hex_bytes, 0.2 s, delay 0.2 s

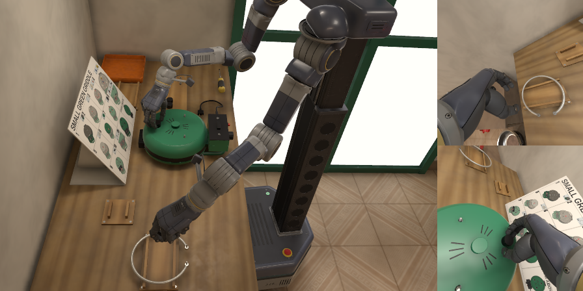R -153 969 1121, 1 100 1, -54 1 -84, 32, tips 15 23 124, 24 70 125, 6 70 125, -10 40 64, -22 40 57. L -52 884 582, 0 100 0, 95 0 32, 42, tips 15 -18 124, 23 -75 126, 6 -75 125, -10 -40 66, -21 -39 60. Base. Camera 1092, 5 69 72, 100 -8 0

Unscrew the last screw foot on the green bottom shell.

7FD7FA7FE805808CD2AB58008008008008008008008008008007FF80C80B7FD80E800800800800800800901800800800800800800800800800800800800800800800800800800
